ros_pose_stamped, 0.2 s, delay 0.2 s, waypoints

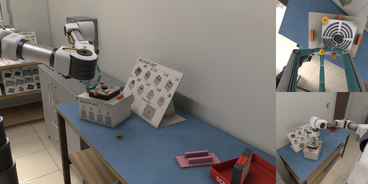R 473 -118 998, 0 0 -100, 5 -100 0, 16, tips 0 -15 199, 13 7 199, -12 7 199. Base. Camera -37 -1368 1463, 51 79 -35, 84 -54 1
pose: {position: {x: 0.4729, y: -0.1184, z: 0.9984}, orientation: {x: 1.000, y: 0.024, z: 0.000, w: 0.001}}
gripper: {position: 0.0162}
thumb: {thumb_x: 0.0000, thumb_y: -0.0146, thumb_z: 0.1988}
index: {index_x: 0.0126, index_y: 0.0075, index_z: 0.1989}
middle: {middle_x: -0.0123, middle_y: 0.0071, middle_z: 0.1987}
base: {forward: 0.0000, left: 0.0000, turn_left: 0.000}

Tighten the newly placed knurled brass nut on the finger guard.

pose: {position: {x: 0.4724, y: -0.1182, z: 0.9998}, orientation: {x: 0.971, y: 0.240, z: 0.000, w: 0.000}}
gripper: {position: 0.0206}
thumb: {thumb_x: 0.0000, thumb_y: -0.0164, thumb_z: 0.1990}
index: {index_x: 0.0131, index_y: 0.0075, index_z: 0.1994}
middle: {middle_x: -0.0136, middle_y: 0.0074, middle_z: 0.1989}
base: {forward: 0.0000, left: -0.0005, turn_left: 0.000}
